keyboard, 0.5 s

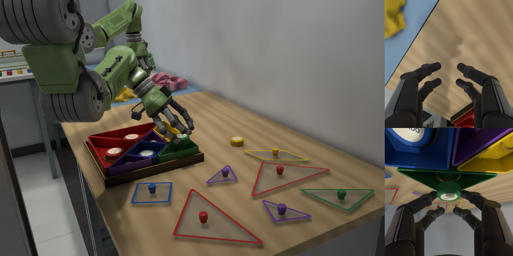R -40 360 893, 63 77 -14, 21 0 98, 42, tips 18 -28 147, 18 30 147, -18 16 144, -18 -17 144. L -231 310 1350, 0 100 0, 91 0 -40, 30, tips 18 23 146, 18 -23 146, -18 -23 147, -18 23 147. Base. Camera 444, -2 36 93, 100 5 0

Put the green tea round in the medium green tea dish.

R> a2 f15 x15 thumb 0 -1 1 index 0 3 1 middle 0 3 1 ring 0 -3 1
